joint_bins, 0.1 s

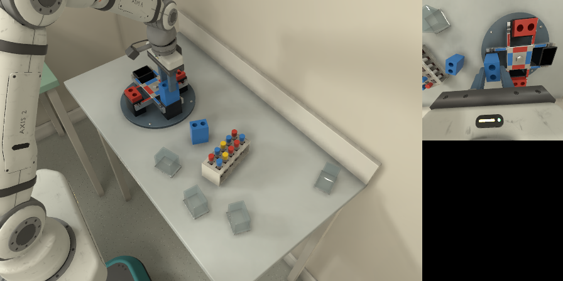R joints -30 29 101 0 50 24, 525 265 135, 0 0 -100, -10 100 0, 32. Torso joints 515. Base. Camera 230 -432 818, 33 52 -79, 85 -53 1

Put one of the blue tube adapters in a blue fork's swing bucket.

128 130 129 128 125 128 54 128 128 128 128
